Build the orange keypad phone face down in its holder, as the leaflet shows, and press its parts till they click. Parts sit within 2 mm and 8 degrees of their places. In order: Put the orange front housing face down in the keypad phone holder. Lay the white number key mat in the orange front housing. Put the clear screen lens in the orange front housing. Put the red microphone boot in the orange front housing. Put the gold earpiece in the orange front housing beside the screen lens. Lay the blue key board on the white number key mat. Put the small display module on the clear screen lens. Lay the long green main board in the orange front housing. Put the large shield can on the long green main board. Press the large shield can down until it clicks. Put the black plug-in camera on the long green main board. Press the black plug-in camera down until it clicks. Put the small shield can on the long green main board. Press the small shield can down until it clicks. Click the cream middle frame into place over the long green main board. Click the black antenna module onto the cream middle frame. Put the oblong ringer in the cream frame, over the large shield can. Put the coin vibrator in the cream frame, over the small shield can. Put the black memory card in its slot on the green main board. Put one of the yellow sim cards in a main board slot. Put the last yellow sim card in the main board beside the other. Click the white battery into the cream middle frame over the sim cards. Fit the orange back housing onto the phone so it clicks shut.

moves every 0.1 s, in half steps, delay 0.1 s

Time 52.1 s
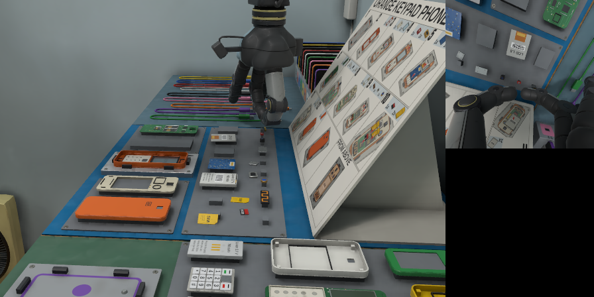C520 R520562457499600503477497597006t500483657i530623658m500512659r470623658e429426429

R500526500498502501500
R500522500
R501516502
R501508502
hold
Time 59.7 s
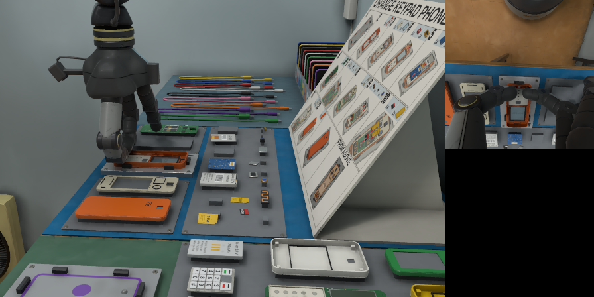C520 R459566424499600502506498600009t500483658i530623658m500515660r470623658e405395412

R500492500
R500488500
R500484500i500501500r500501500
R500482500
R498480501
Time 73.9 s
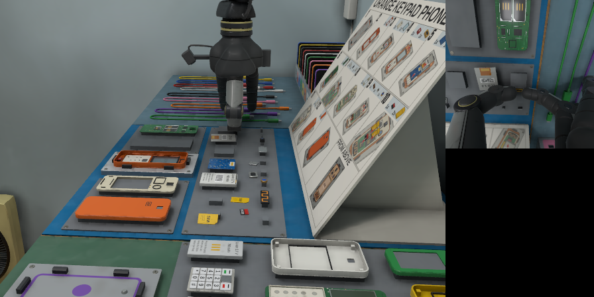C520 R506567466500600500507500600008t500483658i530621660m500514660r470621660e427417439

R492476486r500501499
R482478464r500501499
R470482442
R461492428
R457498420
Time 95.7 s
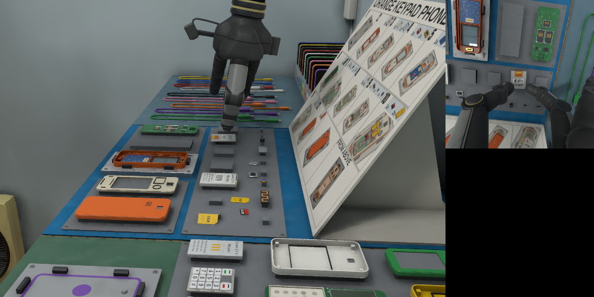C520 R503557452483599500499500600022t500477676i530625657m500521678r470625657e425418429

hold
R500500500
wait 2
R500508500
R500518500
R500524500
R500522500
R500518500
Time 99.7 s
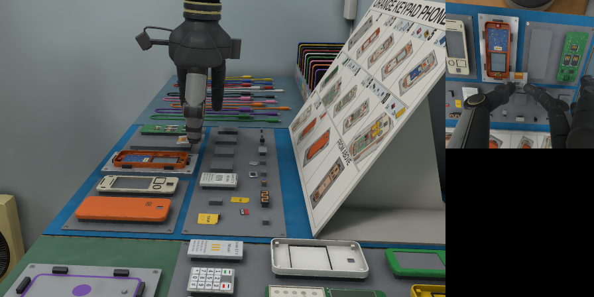C520 R485557431494600500504500600015t500480676i530618662m500518678r470618662e413403416

R455504448500504492500
R464508458500504494500
R482512478
R494514493
R500510500
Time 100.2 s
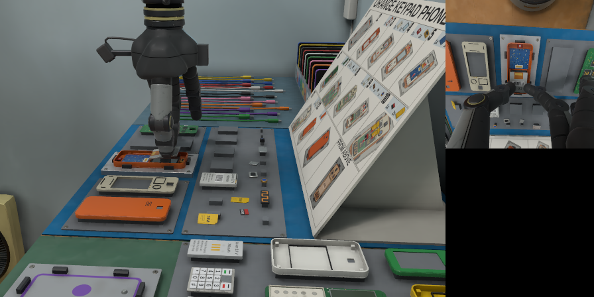C520 R478559423499600501507499600015t500480676i530618663m500518678r470618662e408398411

R500506500
R500502500
hold
hold
hold
hold
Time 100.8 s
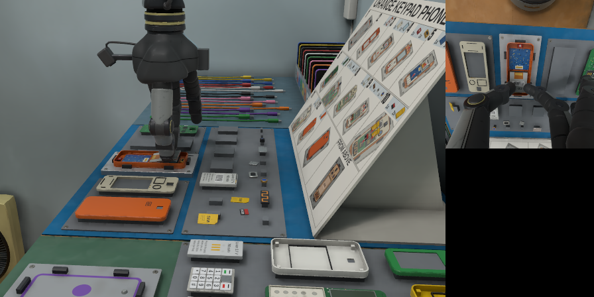C520 R478561423499600501507499600015t500480676i530618663m500518678r470618662e408400411

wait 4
R501500502
R499500504499498498500
R499500502
R499500498
hold
hold
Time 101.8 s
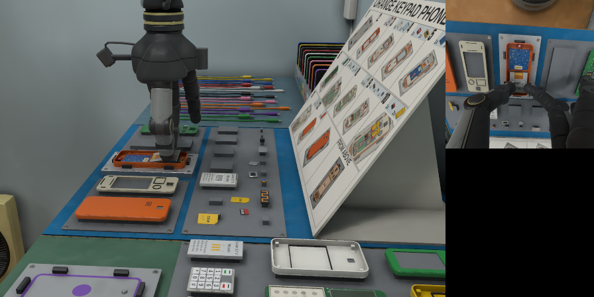C520 R478561423500600500506500600015t500480676i530618663m500518678r470618662e408399412

hold
R499498502
hold
hold
R499500498
hold
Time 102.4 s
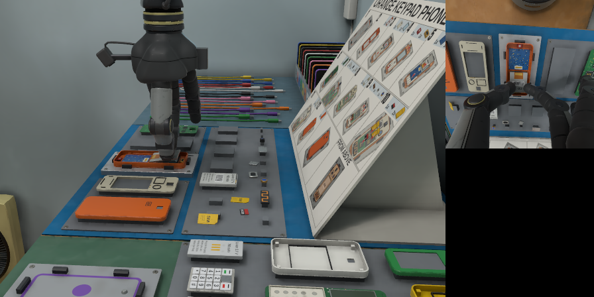C520 R478561423500600500506500600015t500480676i530618663m500518678r470618662e408399412

hold
hold
R501500502
R501500504
R501500502
R499500498
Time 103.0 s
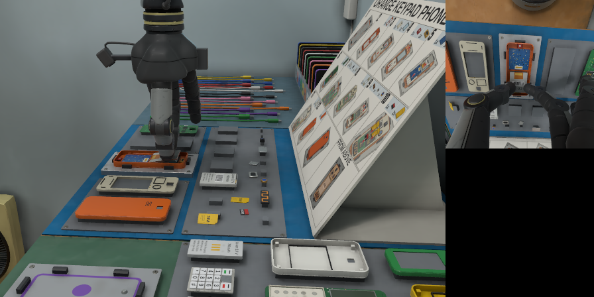C520 R478561423500600500506500600015t500480676i530618663m500518678r470618662e408399412

hold
hold
hold
R500502500502500499500
R500504500
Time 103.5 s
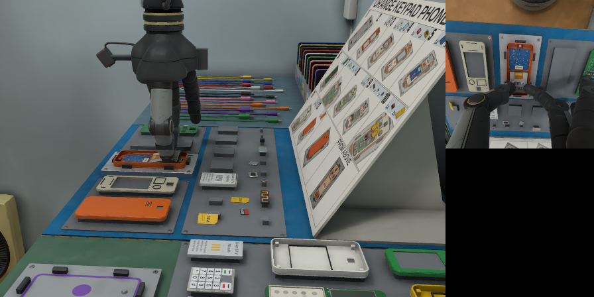C520 R478561423500600500506500600015t500480676i530618663m500518678r470618662e408399412

hold
hold
hold
hold
R498500501
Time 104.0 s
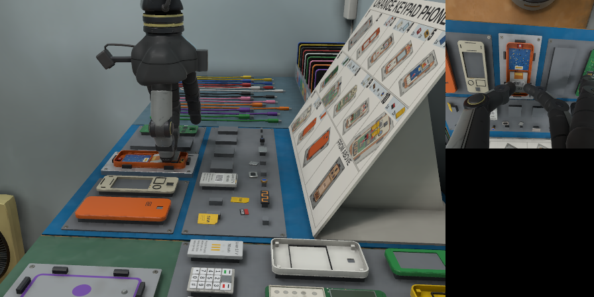C520 R478561423500600501506499600015t500480676i530618663m500518678r470618662e408400411

R496500501499502498500
R496500499
R496500501499500498500
R498500501
hold
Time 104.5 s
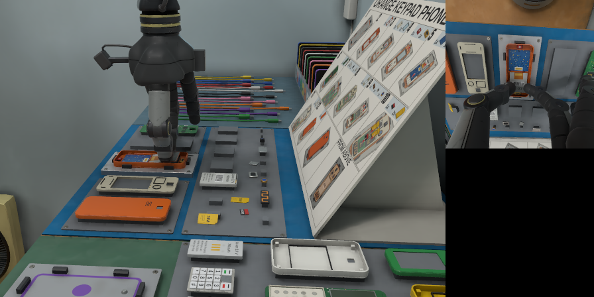C520 R477561423501600501506499600015t500480676i530618663m500518678r470618662e408399411

hold
Rt500501500i500502498m500499500r500502499
Rt500499500i500505496m500501500r500505497
Rt500498500i500506495m500502500r500506495
Ri500505496
Rm500502500
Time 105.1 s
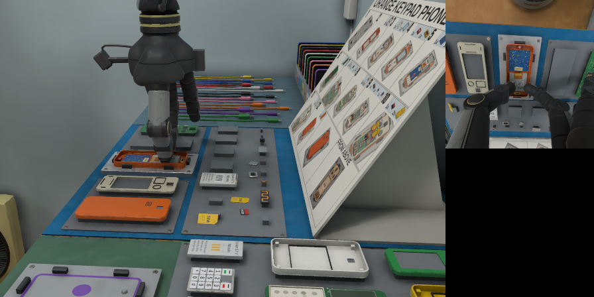C520 R477561423501600501506499600017t500479676i530624658m500519678r470623659e408399411

Rt500499500
hold
R500498500
R500496500
R500492500
R500488500
R500482500
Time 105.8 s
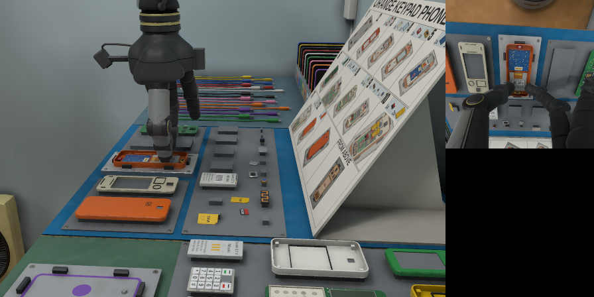C520 R477561423501600501506499600019t500478676i530624658m500520678r470624657e408398411

R500480500
R500482500
R500486500
R500490500
R499494498
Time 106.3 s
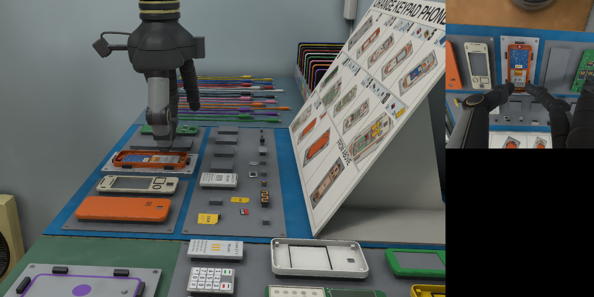C520 R477556423501600501506499600019t500478676i530624658m500520678r470624657e406396411

hold
R500498500
hold
hold
hold
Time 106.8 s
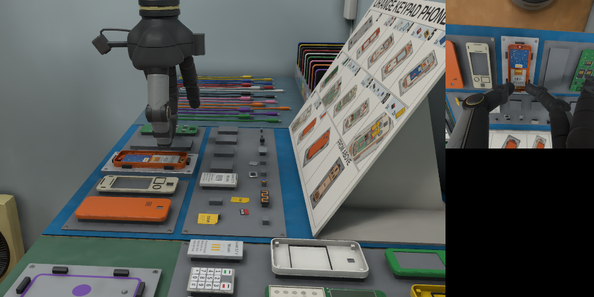C520 R477555423501600501506499600019t500478676i530624658m500520678r470624657e405395411

R499502519t500498500m500502500
R497502542t500495500m500505500
R495502572t500494500m500506500
R492502593
R491504604
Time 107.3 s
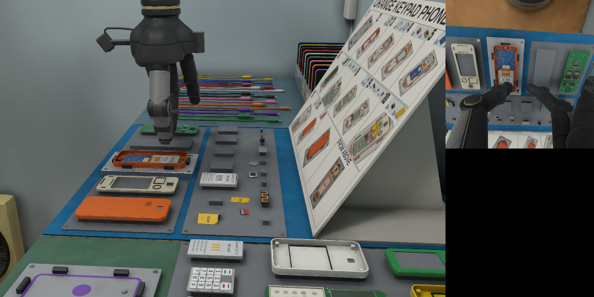C520 R476556436501600501506499600030t500472676i530624658m500525678r470624657e408394419

R492504606499502502500
R491504604
R492504600
R495502578
R495502551
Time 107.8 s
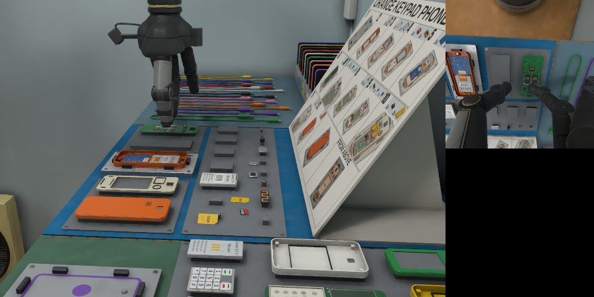C520 R474557461500600500507500600032t500471676i530624658m500526678r470624657e412393436

R497500526
R498500515
R500500506
hold
R500500500
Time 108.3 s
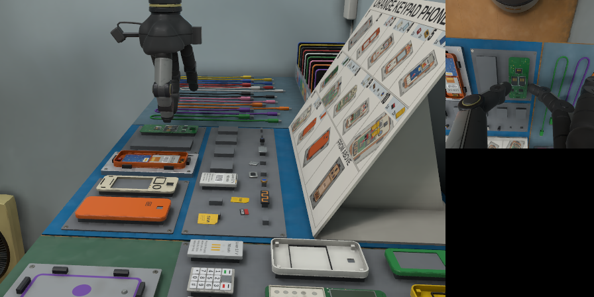C520 R474557465500600500507500600032t500471676i530624658m500526678r470624657e413393439

hold
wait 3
R500508500
R500518500
R500524500
R500522500
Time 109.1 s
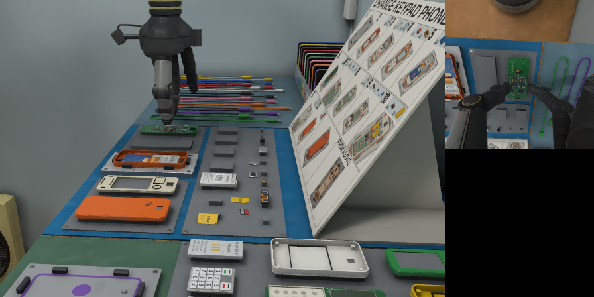C520 R474559465500600500507500600032t500471676i530624658m500526678r470624657e414395439

R500516500
R500512500
hold
R500504500
hold
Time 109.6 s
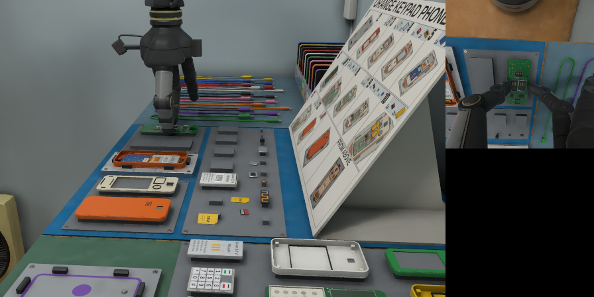C520 R474563465500600500507500600032t500471676i530624658m500526678r470624657e415397440

hold
hold
Rt500504500m500496500
Rt500505500m500495500
Rt500505500m500495500
Rt500505500m500495500
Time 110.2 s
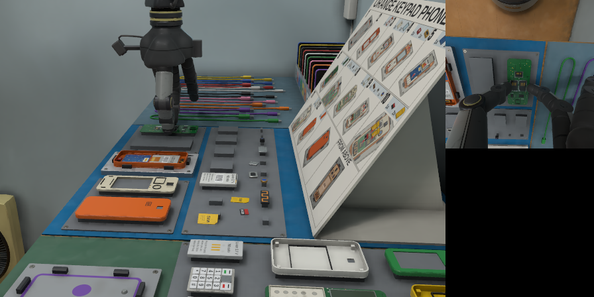C520 R474563465500600500507500600025t500475676i530624658m500523678r470624657e416397440

Rt500501499i500499500m500497499r500499502
Ri500499501r500497503
Ri500499501r500495504
Ri500500499r500495504
hold
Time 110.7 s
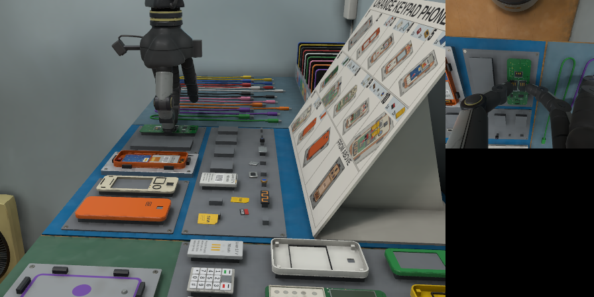C520 R474563465500600500507500600023t500475676i530621660m500521678r470620660e416397440

Ri500499500
Ri500498502r500499501
R498498501
R498494501
R500488500
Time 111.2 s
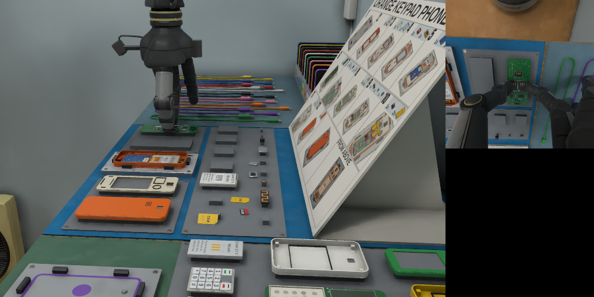C520 R474563465500600500507500600023t500475675i530619661m500521678r470618662e415397440

R500480500
R499472490
R496464472499500496500
R495468445500500494500
R492482417499500490500
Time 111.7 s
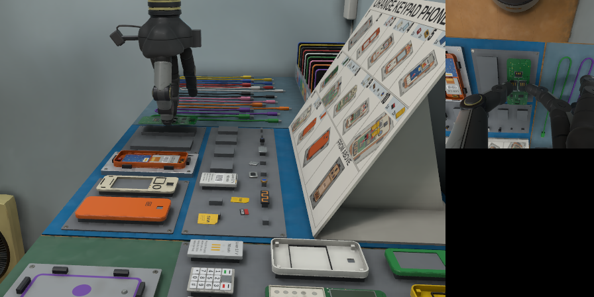C520 R474556462502600500507500600023t500475675i530618662m500521678r470618662e410391436

R491496399499500490500
R488500395499500488500
R490498395499500488500
R488500395498500486500
R491504407499500488500
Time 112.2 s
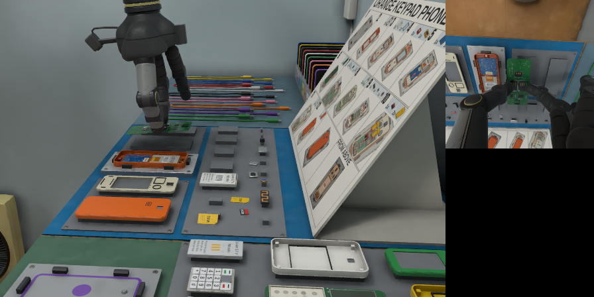C520 R472555436512599499507500600023t500475675i530618662m500521678r470618662e403387424

R492508432500500492500
R497510459
R499514482499500498500
R501512496
R499508502
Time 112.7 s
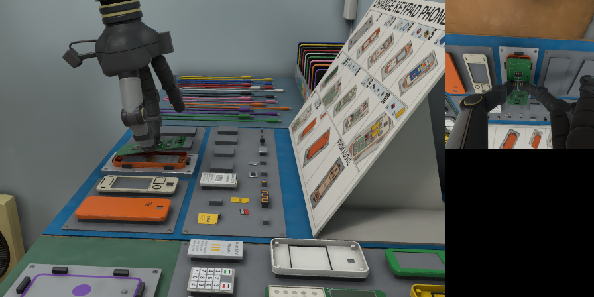C520 R470557424517599500507499600023t500475675i530618662m500521678r470618662e402388418

R500504500
hold
R500500500
hold
hold
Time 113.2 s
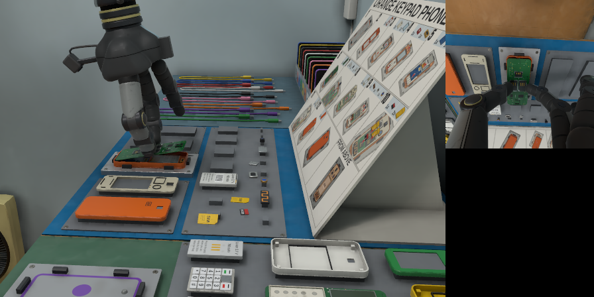C520 R470558424517598499507499600023t500475675i530618662m500521678r470618662e403388418

hold
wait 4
R500504500
R500508500
R502510499502500506500
R502508499503500510500
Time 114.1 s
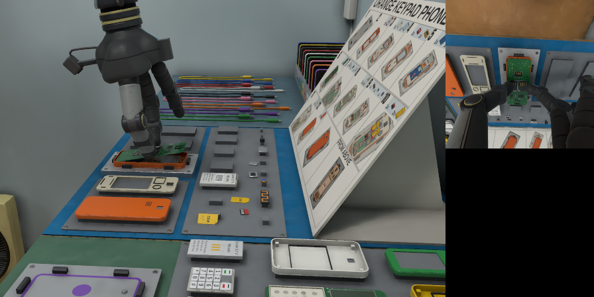C520 R470560424517599499507500600023t500475675i530618662m500521678r470618662e403389418

R501506498501500512500
R501504502501500510500
R502502501
hold
hold
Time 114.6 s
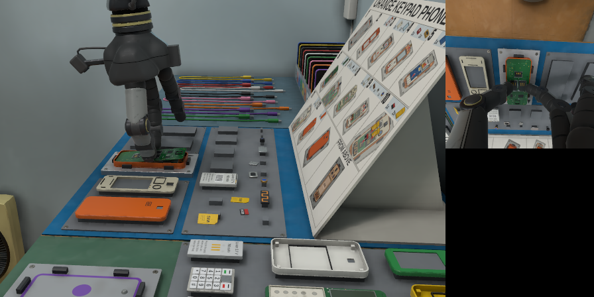C520 R471561424509600500507499600023t500475675i530618662m500521678r470618662e404393414

hold
hold
Rt500501500i500501499m500500499r500501499
Rt500499500i500504496m500502500r500504496
Rt500498500i500506495m500504500r500506495
hold
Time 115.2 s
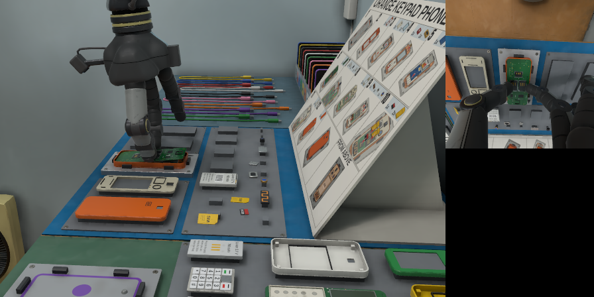C520 R471561424510600500507499600024t500475675i530619661m500522678r470619661e404393414

R500496500i500503497
R500492500i500501499r500501499
R500488500
R500484500
R500482500
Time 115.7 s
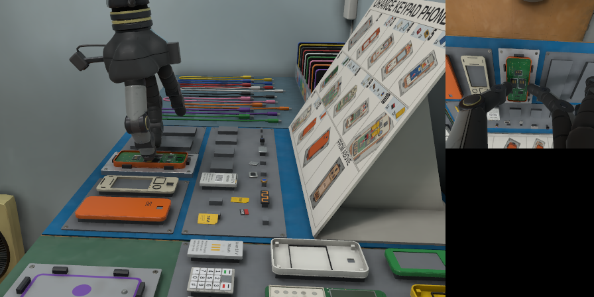C520 R471559424510600500507499600029t500473676i530625657m500525678r470624657e404392414

R498480501
R498484501
R500488500
hold
hold
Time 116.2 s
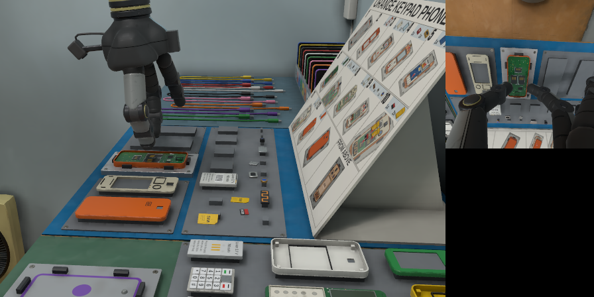C520 R471555424510600500507499600029t500473676i530625657m500525678r470625657e401389414

hold
Rt500496502m500503502
Rt500481506m500519505
Rt500457506m500542505
Rt500444500m500555499
Rt500455496m500546495
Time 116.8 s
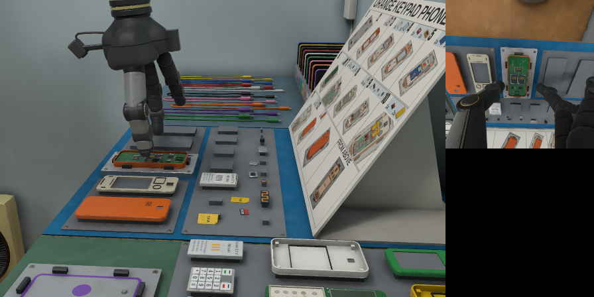C520 R471555424510600500507499600103t500438683i530625657m500564684r470625657e401389414

hold
Rt500485495
hold
hold
R516500504501500502500t500501499m500497500
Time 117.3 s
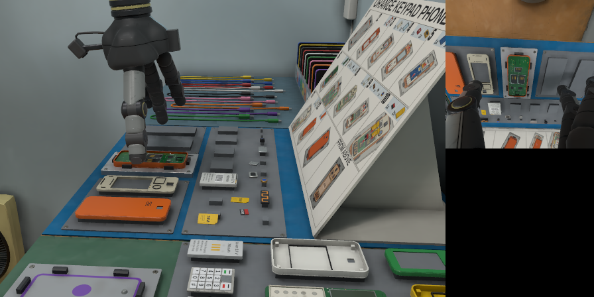C520 R471555424510600500507499600152t500409676i530625657m500590679r470625657e401389414

R533502507t500505500m500493500
R546504510501500502500t500508500m500491500e518528489
R544504511502500501500t500510499m500490499e518528489
R544502511502500501500t500510499m500490499e519526493
R542500511501500502500t500508499m500490499
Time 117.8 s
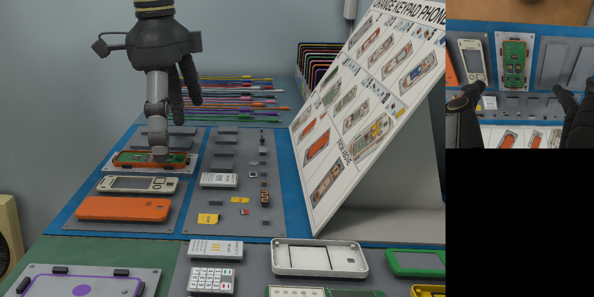C520 R480556426508600501507498600135t500419676i530625657m500578679r470625657e404394412

R542502511501500502500t500507500m500490500
R544502511501500502500t500506500m500490500
R544502511502500501500t500507500m500489500
R545502513502500501500t500507500m500489500
R542502511501500502500t500508500m500489500
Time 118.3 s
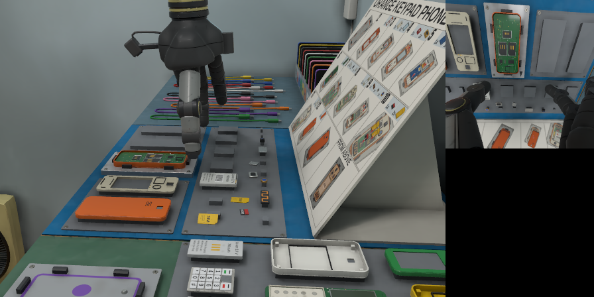C520 R492556429505600503507497600106t500430676i530625657m500560678r470625657e411402412

R544502511501500502500t500508500m500489500
R542502511501500502500t500509500m500489498
R542502511502500501500t500509500m500488493
R542502511502500501500t500509500m500488488
R544502511t500509500m500489485
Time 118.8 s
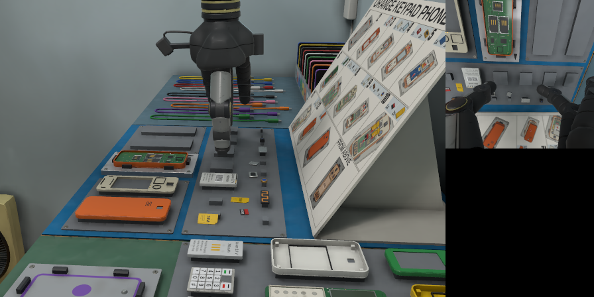C520 R503557432503600504507496600076t500442676i530625657m500541671r470625657e416410413

R544502511501500502500t500509500m500491489
R544502511501500502500t500509496m500491494
R542504511501500502500t500510491m500490498
R542506511501500502500t500511486m500494499
R534512509t500511485m500495500
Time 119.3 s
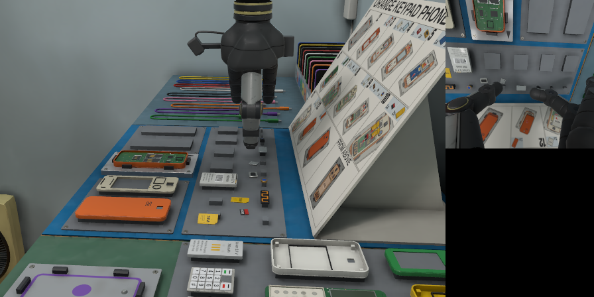C520 R513558435501600505507495600048t500456671i530625657m500527660r470625657e421417416

R526518505t500510489m500496500
R513516503t500508495
R506510500t500507499
R500506500502500499500t500506501
R498506501t500506501
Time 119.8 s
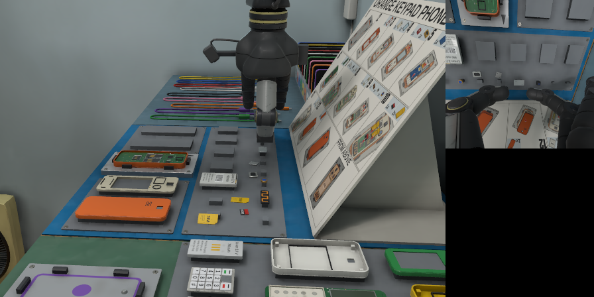C520 R518561436500600505507495600030t500470657i530625657m500522660r470625657e424424418

R500502500500500500500t500502500i500499501m500498499r500500501
Rt500505497i500495504m500491496r500495504
Rt500502500i500500501m500500501r500499500
Rt500503499i500499501m500497499r500499500
Rt500501501i500503498m500505502r500505496
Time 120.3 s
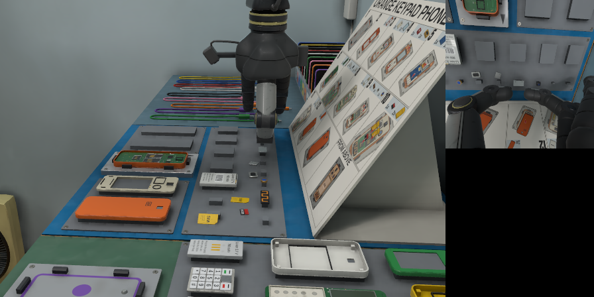C520 R518561436500600505507495600021t500475657i530623658m500519659r470619662e424424418

Rt500500501
hold
Rr500504496
R500502500
R500510500r500503497
R498520501r500504496
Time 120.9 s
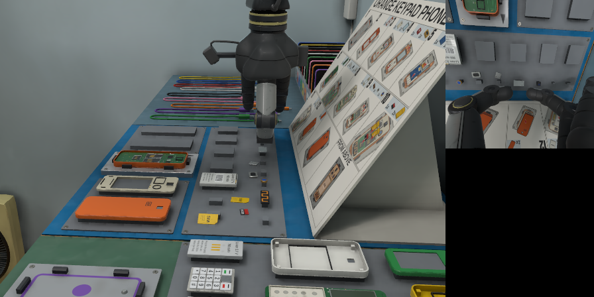C520 R518561436500600505507495600024t500475658i530625657m500522660r470622660e424424417

R498526501r500503497
R500524500
R499518498
R499512498
R500508500r500503497
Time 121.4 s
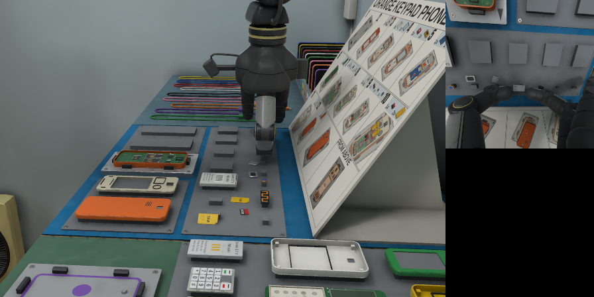C520 R518567436500600505507495600024t500475658i530625657m500522660r470621661e426428418

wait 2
Rr500503497
hold
Rr500503497
Rt500502500m500498500r500506494
Rt500505500m500495500
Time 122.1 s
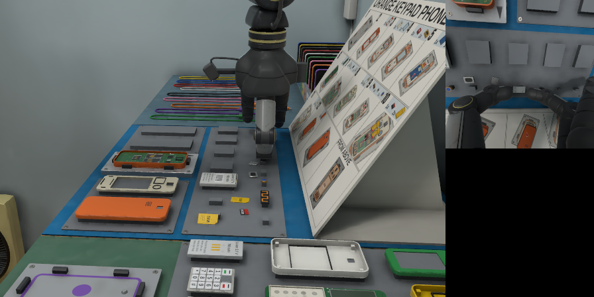C520 R518568436500600505507495600023t500475658i530625657m500522660r470618663e426429418

Rt500501500m500499500
Rt500501500i500499501m500499500r500505495
Ri500499500m500499500r500506495
Rt500499500m500499500
Rt500500499i500499500r500504496
